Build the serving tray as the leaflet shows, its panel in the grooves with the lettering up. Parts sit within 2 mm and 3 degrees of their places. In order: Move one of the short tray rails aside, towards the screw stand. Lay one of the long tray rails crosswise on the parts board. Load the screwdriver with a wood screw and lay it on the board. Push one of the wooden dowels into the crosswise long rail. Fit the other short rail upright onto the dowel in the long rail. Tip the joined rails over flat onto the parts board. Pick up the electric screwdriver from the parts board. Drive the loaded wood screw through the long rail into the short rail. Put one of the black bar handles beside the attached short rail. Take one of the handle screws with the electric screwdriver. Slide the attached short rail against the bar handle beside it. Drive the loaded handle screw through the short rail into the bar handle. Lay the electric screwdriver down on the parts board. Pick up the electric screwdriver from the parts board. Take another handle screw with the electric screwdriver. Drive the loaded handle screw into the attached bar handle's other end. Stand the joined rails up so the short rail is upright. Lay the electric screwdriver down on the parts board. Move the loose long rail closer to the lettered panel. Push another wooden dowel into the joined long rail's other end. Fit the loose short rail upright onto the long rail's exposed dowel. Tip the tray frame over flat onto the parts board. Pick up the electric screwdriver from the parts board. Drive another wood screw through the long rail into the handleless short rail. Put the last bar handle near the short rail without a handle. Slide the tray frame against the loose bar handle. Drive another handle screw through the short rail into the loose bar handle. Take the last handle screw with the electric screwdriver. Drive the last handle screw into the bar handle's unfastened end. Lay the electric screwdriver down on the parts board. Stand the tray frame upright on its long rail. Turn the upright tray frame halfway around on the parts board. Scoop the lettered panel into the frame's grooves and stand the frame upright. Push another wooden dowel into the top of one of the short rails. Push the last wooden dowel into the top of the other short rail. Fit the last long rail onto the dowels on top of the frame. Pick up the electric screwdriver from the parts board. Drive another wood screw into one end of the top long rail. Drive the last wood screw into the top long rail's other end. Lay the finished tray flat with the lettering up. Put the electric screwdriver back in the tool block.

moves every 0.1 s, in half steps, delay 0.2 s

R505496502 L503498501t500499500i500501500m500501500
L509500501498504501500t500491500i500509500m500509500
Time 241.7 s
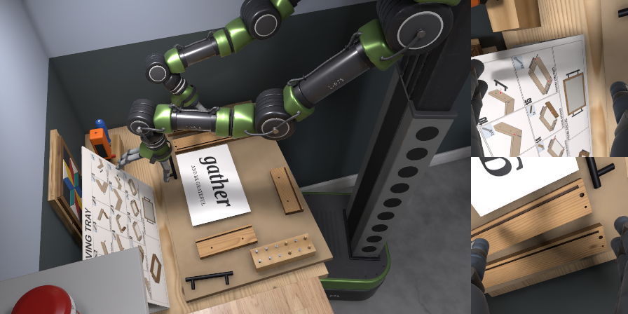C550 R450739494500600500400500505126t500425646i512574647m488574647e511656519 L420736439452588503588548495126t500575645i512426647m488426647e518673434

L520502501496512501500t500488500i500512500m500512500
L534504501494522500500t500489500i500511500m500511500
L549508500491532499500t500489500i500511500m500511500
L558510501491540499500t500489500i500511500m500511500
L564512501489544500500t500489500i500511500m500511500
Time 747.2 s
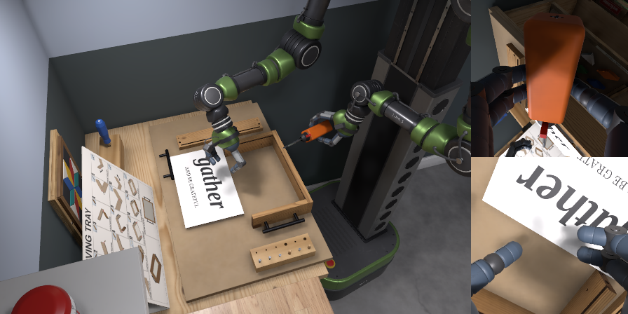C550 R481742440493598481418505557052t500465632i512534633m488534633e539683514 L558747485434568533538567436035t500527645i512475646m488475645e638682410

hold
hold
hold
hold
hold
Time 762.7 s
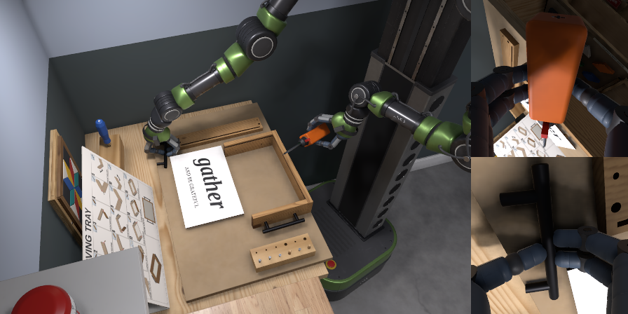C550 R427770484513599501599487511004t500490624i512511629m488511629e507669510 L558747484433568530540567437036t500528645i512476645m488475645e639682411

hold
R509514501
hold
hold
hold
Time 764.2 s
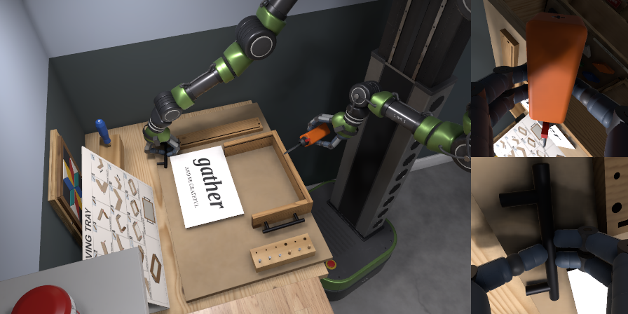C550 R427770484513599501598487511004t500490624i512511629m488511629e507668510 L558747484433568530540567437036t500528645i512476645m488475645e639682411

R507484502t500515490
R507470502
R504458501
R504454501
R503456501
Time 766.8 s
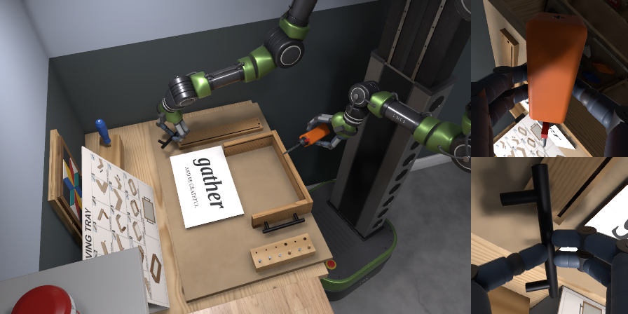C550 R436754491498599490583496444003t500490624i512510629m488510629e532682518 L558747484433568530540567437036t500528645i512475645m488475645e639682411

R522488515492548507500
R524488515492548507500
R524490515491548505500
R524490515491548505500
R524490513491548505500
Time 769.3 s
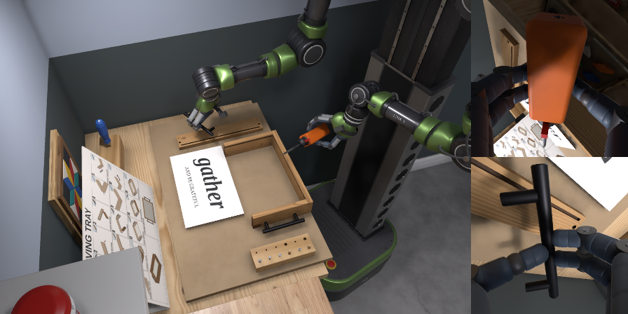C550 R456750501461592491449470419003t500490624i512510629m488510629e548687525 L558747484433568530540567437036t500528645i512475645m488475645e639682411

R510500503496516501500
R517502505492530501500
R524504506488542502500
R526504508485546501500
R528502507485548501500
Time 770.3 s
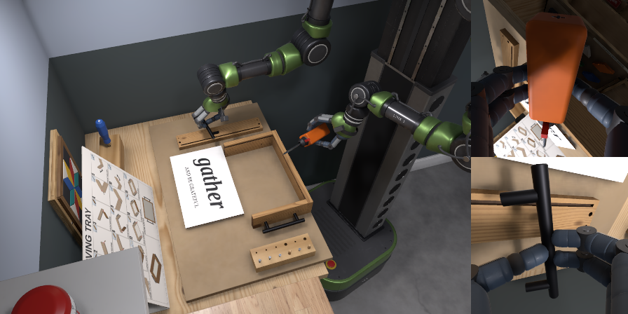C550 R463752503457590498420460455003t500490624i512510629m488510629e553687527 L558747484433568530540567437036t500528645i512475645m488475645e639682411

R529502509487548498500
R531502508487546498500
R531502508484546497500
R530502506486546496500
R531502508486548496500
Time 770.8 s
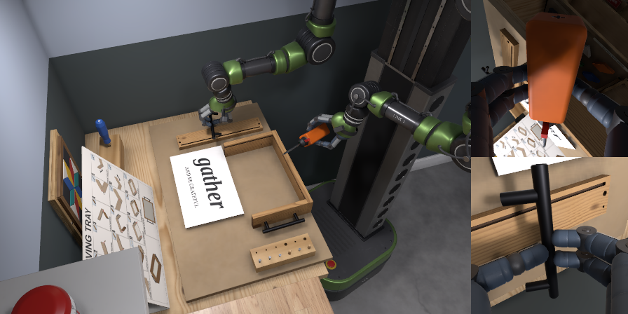C550 R469753504458591504409459492003t500490624i512510629m488510629e557688529 L558747484433568530540567437036t500528645i512475645m488475645e639682411

R531500508488548496500
R532500508485548495500
R532500508485546495500
R532500508487546494500
R533500509487546494500
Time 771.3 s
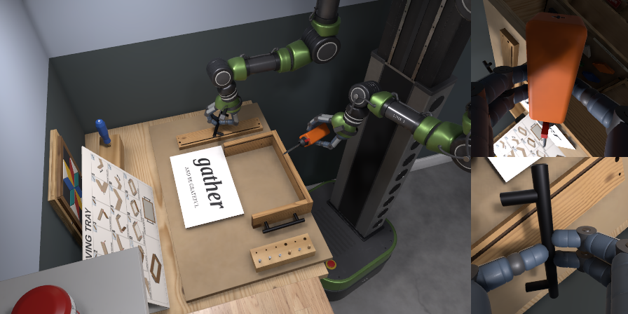C550 R475753506463593508411463527003t500490624i512510629m488510629e562688530 L558747484433568530540567437036t500528645i512475645m488475645e639682411

R533498509489546493500
R533498509489548493500
R533498509490548491500
R536498511490548491500
R533496509490546491500
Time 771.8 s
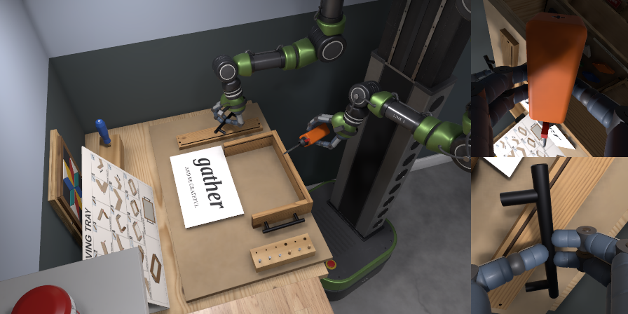C550 R481753508471595512422469555003t500490624i512510629m488510629e567687531 L558747484433568530540567437036t500528645i512475645m488475645e639682411

R534496511490546491500t500514491i500484490m500484490
R536496511492546490500
R536496511492548490500
R536496511493548487500
R536496511493546487500
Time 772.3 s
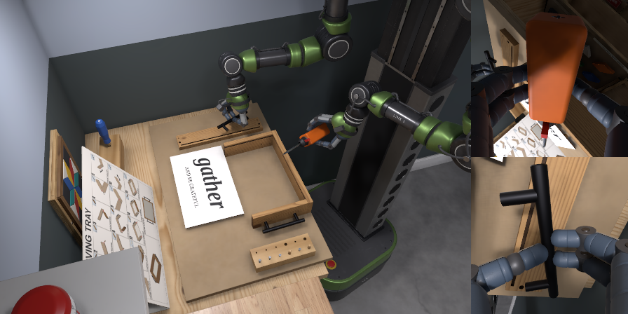C550 R488753510482597514443478579003t500490625i512509629m488509629e572687532 L558747484433568530540567437036t500528645i512475645m488475645e639682411

R531496510494544489500
R531500508496540489500
R522514507497530492500
R514526504499518496500
R508526504499510498500
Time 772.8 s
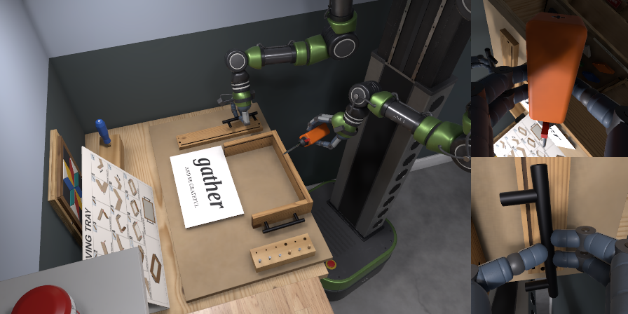C550 R494753511495599514468485594003t500490625i512509629m488509629e577686532 L558747484433568530540567437036t500528645i512475645m488475645e639682411

hold
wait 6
R500500500
hold
hold
hold
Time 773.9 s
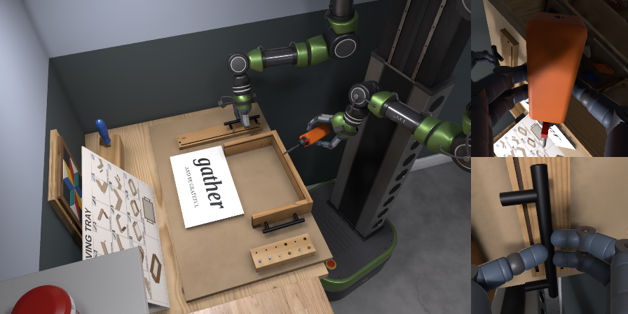C550 R495757512496599514472486595003t500490625i512509629m488509629e577686532 L558747484433568530540567437036t500528645i512475645m488475645e639682411

R502510499
R504522499498500501500
R504530499
R502528499
R503524501
R500520500
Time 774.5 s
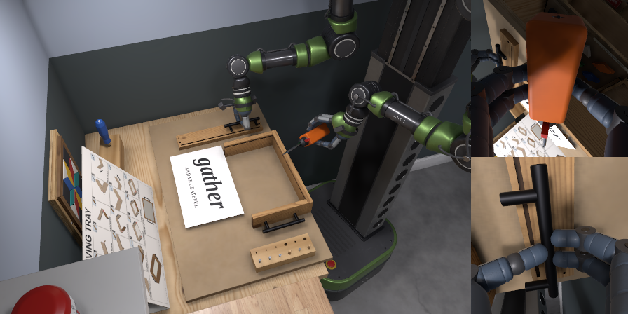C550 R495760512496599513472486595003t500490625i512509629m488509629e576686532 L558747484433568530540567437036t500528645i512475645m488475645e639682411

hold
hold
R503500501
hold
hold
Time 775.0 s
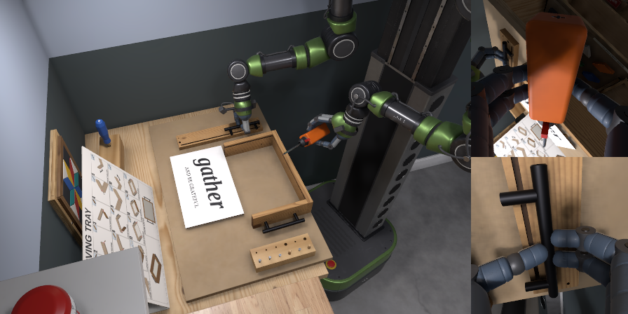C550 R495764512496599513472486595003t500490625i512509629m488509629e576686532 L558747484433568530540567437036t500528645i512475645m488475645e639682411

hold
R500500500t500512493i500489493m500488493
Rt500504498i500496498m500496498
Rt500499500i500501500m500501500 Li500528489m500530487
Rt500498500i500502500m500502500
Rt500497500i500503500m500503500
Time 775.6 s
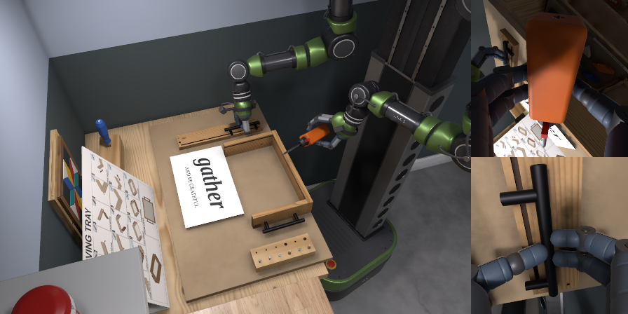C550 R495764512496599513472486595004t500489625i512510630m488510630e576686532 L558747484433568530540567437036t500528645i512475645m488475645e639682411

Rt500495500i500505500m500504500
Rt500491502i500510500m500510500
Rt500493503
Rt500494504i500506501m500507501
Ri500503501
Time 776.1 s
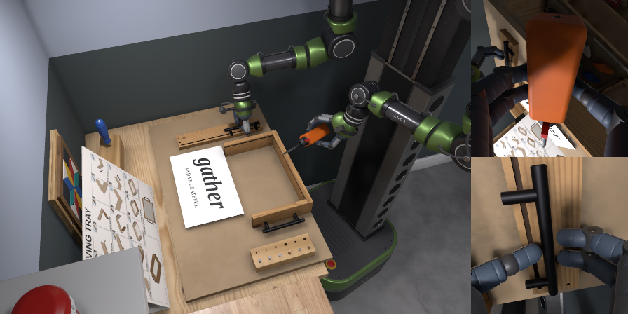C550 R495764512496599513472486595020t500481627i512518630m488518630e576686532 L558747484433568530540567437036t500528645i512476645m488475645e639682411

hold
hold
R503484501t500498501 L497488486506496500500
R503468501 L490474472515492501500
R503450501t500499500 L483458451523484500500
R502442499 L480448437530480502500
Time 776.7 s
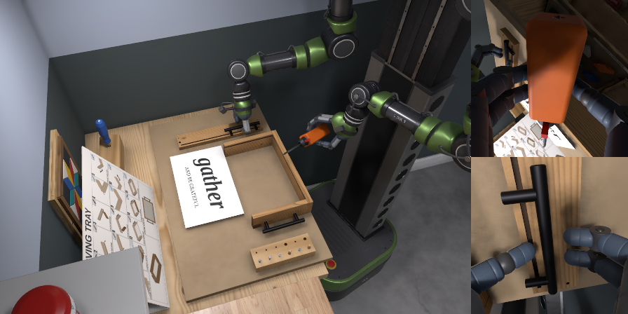C550 R495762512496599513472486595027t500477630i512521631m488521631e576686532 L557745482433567531541569440036t500528645i512476645m488475645e642681410

R502444499 L476440426537476502500
R502454499 L474438422539476501500
R503470501 L471436419540474500500
L470436422540474500500
L470438422541474502500
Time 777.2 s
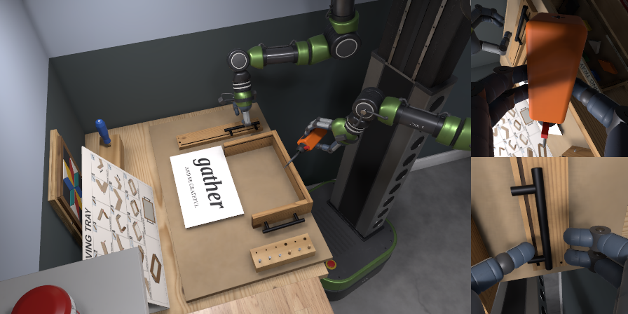C550 R496752511496599513472486595027t500477629i512521631m488521631e578686532 L551733466427558537549581469036t500528645i512476645m488476645e660676417

L468440422541474502500
L469444420541474502500
L469444418541474502500
L469448418541474502500
L469450420541474502500
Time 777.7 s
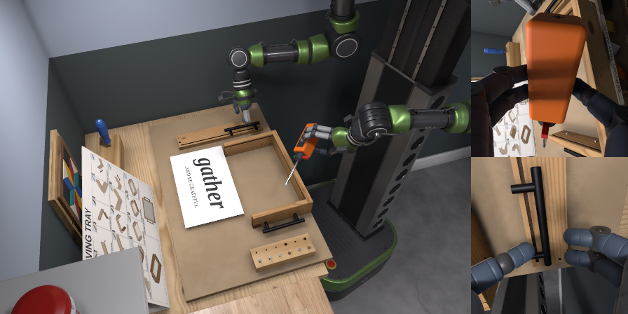C550 R496751512496599513472486595027t500477629i512521631m488521631e578686532 L545721450420546538551586503036t500528645i512476645m488476645e665675444

L469456420540474500500
L470460422540474500500
L470464422540474500500
L470468422540474500500
L472472421540474500500
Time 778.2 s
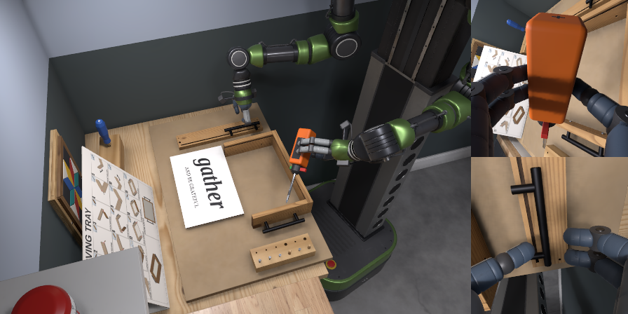C550 R495751512496599513472486595027t500477629i512521631m488521631e578686532 L539713435414536535548581534036t500528645i512476645m488476645e650680457

L472476421540474500500
L472480421540474500500
L471482423540474500500
L471486423540474500500
L471488423540474500500
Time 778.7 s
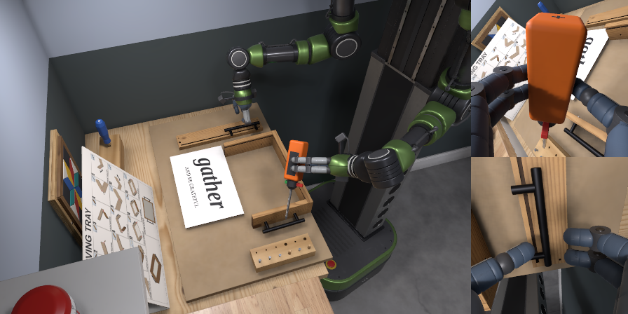C550 R495751512496599513472486595027t500477629i512521631m488521631e578686532 L532708419408527528539566564036t500528645i512476645m488476645e636684454

L471492423540474500500
L471496423540474500500
L472498421540474500500
L472500421540474500500
L472504421540474500500
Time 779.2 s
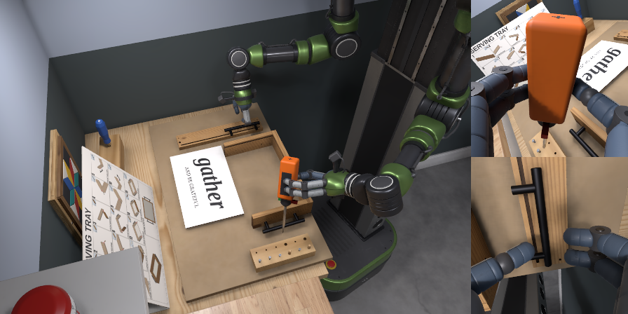C550 R495752512496599513472486595027t500477629i512521631m488521631e578686532 L525707402404520517525544586036t500528645i512476645m488476645e627687446

L471506423540474500500
L471508423540474500500
L473508425539474501500
L475514430536476500500
L478520440532480501500
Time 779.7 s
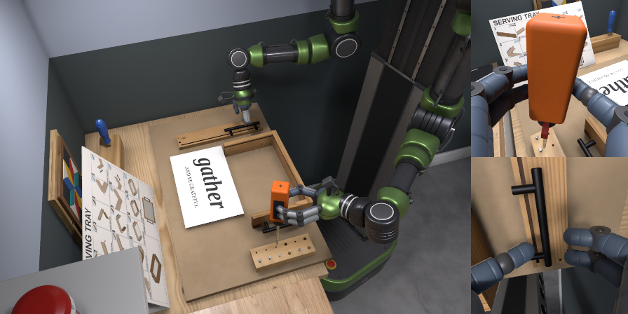C550 R495752511496599513472486595027t500477629i512521631m488521631e578686532 L519708385402517505508517598036t500528645i512475645m488475645e620688437

L486532460522486501500
L493536479
L500528494
L503514501
hold
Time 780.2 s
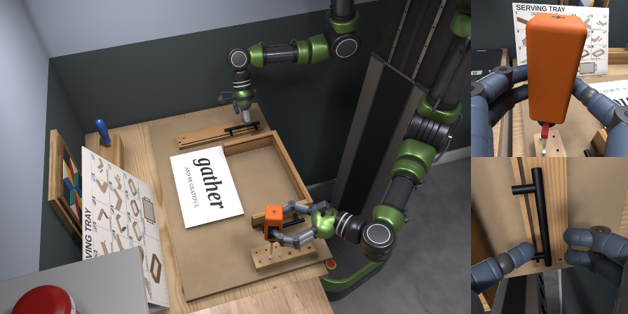C550 R495751511496599513472486595027t500477629i512521631m488521631e578686532 L516715377401516498498502600036t500528645i512475645m488475645e616687432

hold
L501498502
hold
L499498503
L498500505
L498502505
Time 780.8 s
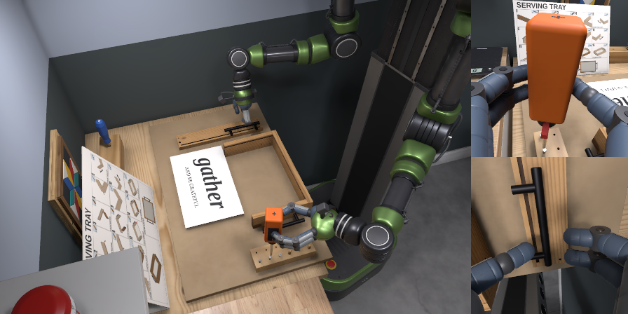C550 R495751511496599513472486595027t500477629i512521631m488521631e578686532 L516715377401516498498502600035t500528645i512475645m488475645e616687432

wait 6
L503496501
hold
hold
hold
L501502502
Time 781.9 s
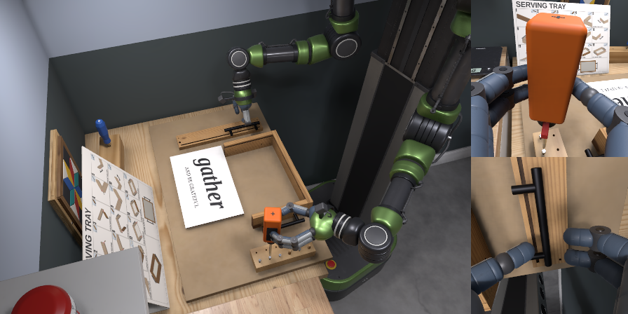C550 R495751511496599513472486595027t500477629i512521631m488521631e578686532 L515716377401516498498502600036t500528645i512475645m488475645e616687432

L501508502
L501512502
L503510501
L503506501500500500500
hold
hold
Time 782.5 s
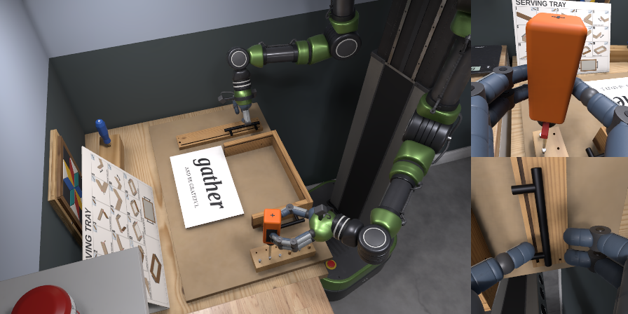C550 R495751511496599513472486595027t500477629i512521631m488521631e578686532 L515718377401516498498502600035t500528645i512475645m488475645e616687431

hold
hold
L501500502
L501502502
L501504502
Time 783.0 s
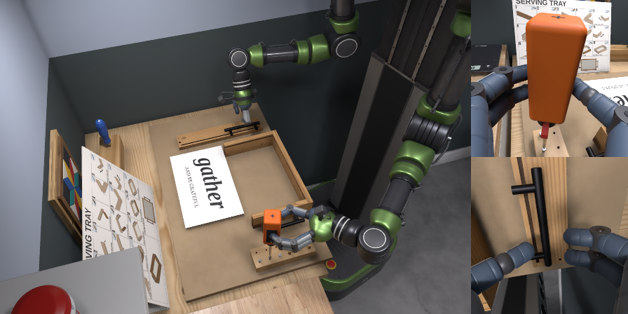C550 R495751511496599513472486595027t500477629i512521631m488521631e578686532 L515718377401516498498502600035t500528645i512475645m488475645e616687431

L503506503
L503504501
L503506501
hold
L503504501
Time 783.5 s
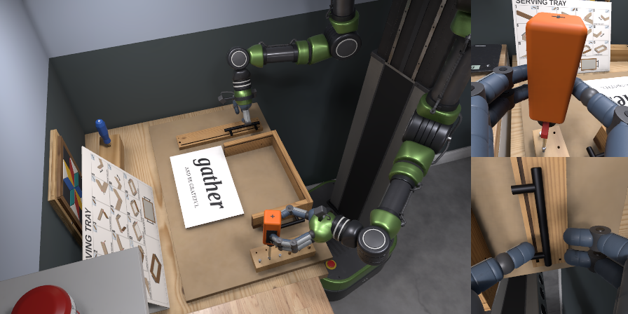C550 R495751512496599513472486595027t500477629i512521631m488521631e578686532 L515719377401516498498502600035t500528645i512475645m488475645e616687431

hold
hold
hold
hold
L501502504
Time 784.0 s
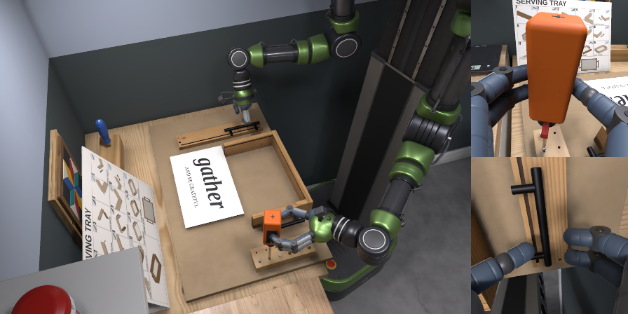C550 R495752512496599513472486595027t500477629i512521631m488521631e578686532 L515719377401516498498502600036t500528645i512475645m488476645e616687431

hold
hold
L503504501
hold
hold
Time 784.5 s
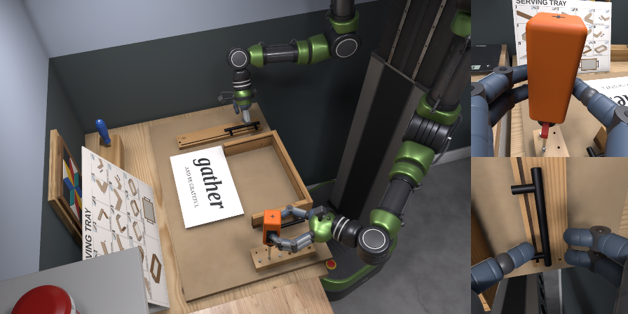C550 R495752512496599513472486595027t500477629i512521631m488521631e578686532 L515719377401516498498502600036t500528645i512475645m488475645e616687431

hold
L503490503
L503474503
L503456503
L503442503
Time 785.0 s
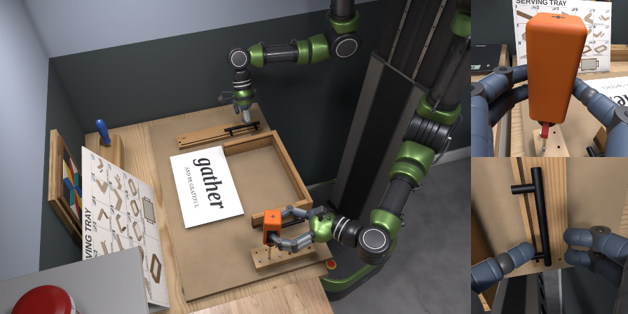C550 R495752511496599513472486595027t500477629i512521631m488521631e578686532 L515718377401517498498502600036t500528645i512475645m488475645e616687431

L503440503
L503444503
L501460502
hold
hold
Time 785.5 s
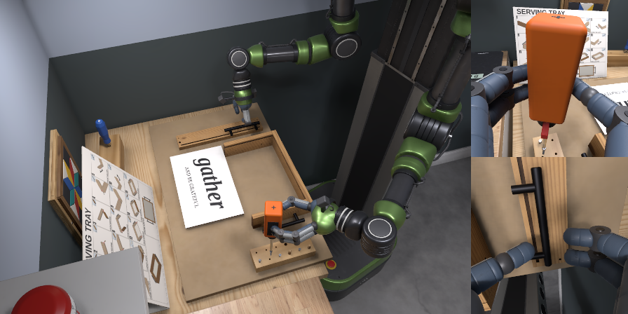C550 R496751512496599513472486595027t500477629i512521631m488521631e578686532 L515708377401517498498502600036t500528645i512475645m488475645e617687433

hold
L503498501
hold
Rt500498502i500502502m500502502
Rt500486512i500513511m500513511
Rt500467518i500532517m500532517
Rt500456514i500541514m500541514
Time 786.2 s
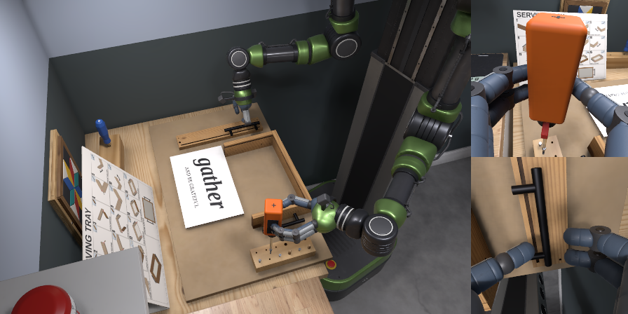C550 R495751512496599513472486595033t500474633i512524634m488524634e578686532 L515707377401516498498502600036t500528645i512475645m488475645e617687433

Rt500463505i500536506m500536506
Rt500478499
Rt500490498i500513498m500513498
hold
Lt500462482i500527490
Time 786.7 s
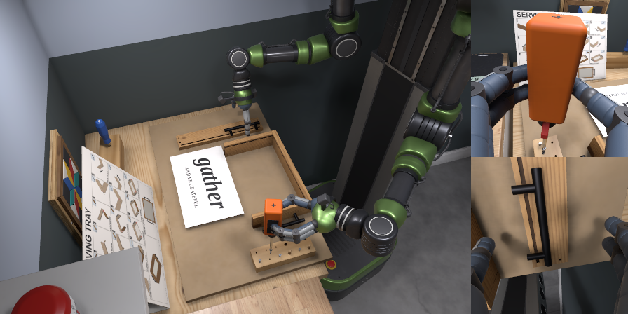C550 R495751511496599513472486595126t500427646i512570648m488570648e578686532 L515707377401516498498502600036t500528645i512475645m488475645e617687433

L498496507497502503500
L493494517491508505500
L487492530484514510500
L479490543478520514500
L474488552473524520500
